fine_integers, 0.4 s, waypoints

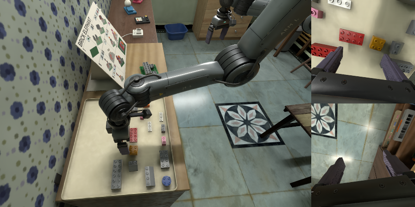R 463 6 127, 0 0 -100, 0 100 0, 94. L 139 680 55, 0 0 -100, -94 34 0, 94. Base. Camera -139 708 609, 54 -29 -79, -45 -89 3
46326,638,12733,-1,-31415,-10,9400,13919,68004,5525,17983,-25749,69,9400,0,0,0

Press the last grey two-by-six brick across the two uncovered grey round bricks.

46320,658,12727,4,-31417,1,9400,4343,74869,4957,17559,-26082,-53,9400,10,-14,1
